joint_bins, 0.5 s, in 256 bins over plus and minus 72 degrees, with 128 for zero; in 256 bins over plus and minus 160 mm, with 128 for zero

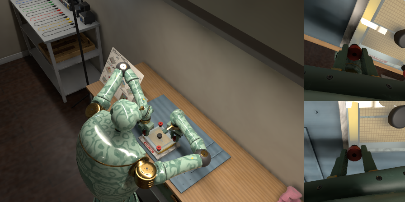R joints 92 19 -85 101 122 -116 -71, 448 -37 955, 1 0 -100, -20 98 0, 29. L joints 126 28 -120 136 116 -73 131, 322 109 954, 0 0 -100, 19 -98 0, 27. Torso joints 300. Base. Camera -317 -775 2354, 43 55 -71, 80 -59 2

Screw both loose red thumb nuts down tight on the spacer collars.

143 128 111 129 128 149 219 41 114 134 142 128 130 110 35 43 127 128 128 128
